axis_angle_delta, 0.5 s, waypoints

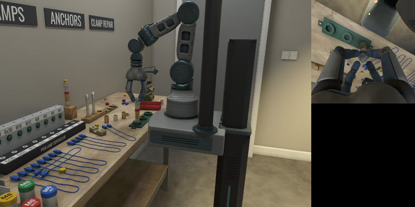R 326 -132 152, 0 0 -100, 31 95 0, 33, tips 0 -26 157, 26 0 158, 0 26 158, -25 0 157. Base. Camera -146 1024 452, 29 -92 -26, -95 -31 1

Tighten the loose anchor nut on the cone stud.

position: 0.0 0.0 0.0; rotation: 0.00 0.00 1.00 64.0; thumb: 0.0 0.1 0.0; index: 0.0 0.0 0.0; middle: 0.0 0.0 0.0; ring: 0.0 0.0 0.0
